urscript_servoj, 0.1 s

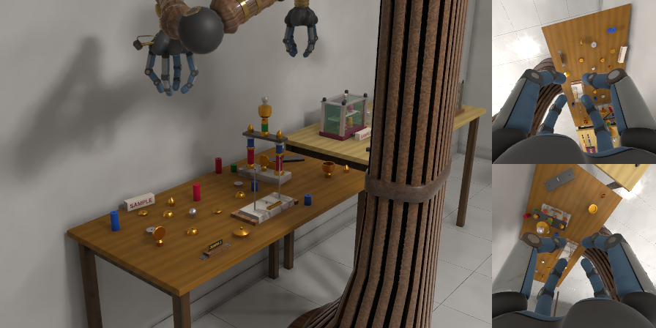R joints 89 69 -99 129 68 -97 -112, 471 -415 1273, 0 0 -100, -88 47 0, 50, tips 0 -35 179, 34 0 179, 0 34 179, -34 0 179. L joints 73 66 -94 121 68 -99 -111, 550 340 1276, 0 0 -100, 93 37 0, 50, tips 0 35 179, 35 0 179, 0 -35 179, -35 0 179. Torso joints 713. Base. Camera -560 1784 1713, 47 -81 -36, -86 -50 -1
servoj([1.5489, 1.1995, -1.7215, 2.2531, 1.1908, -1.6875, -1.9475]) # right
rq_move(190) # right
set_thumb([0.000, -0.035, 0.179]) # right
set_index([0.034, 0.000, 0.179]) # right
set_middle([0.000, 0.034, 0.179]) # right
set_ring([-0.034, 0.000, 0.179]) # right
servoj([1.2676, 1.1540, -1.6323, 2.1193, 1.1799, -1.7330, -1.9287]) # left
rq_move(190) # left
set_thumb([0.000, 0.035, 0.179]) # left
set_index([0.035, 0.000, 0.179]) # left
set_middle([0.000, -0.035, 0.179]) # left
set_ring([-0.035, 0.000, 0.179]) # left
set_torso([0.713])
set_base([0.000, 0.000, 0.0000])

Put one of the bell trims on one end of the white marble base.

servoj([1.5472, 1.2011, -1.7232, 2.2557, 1.1852, -1.6887, -1.9437]) # right
set_thumb([0.000, -0.034, 0.178]) # right
set_index([0.035, 0.000, 0.179]) # right
set_middle([0.000, 0.035, 0.179]) # right
set_ring([-0.035, 0.000, 0.179]) # right
servoj([1.2680, 1.1538, -1.6325, 2.1200, 1.1786, -1.7322, -1.9285]) # left
set_base([-0.005, 0.012, -0.0909])
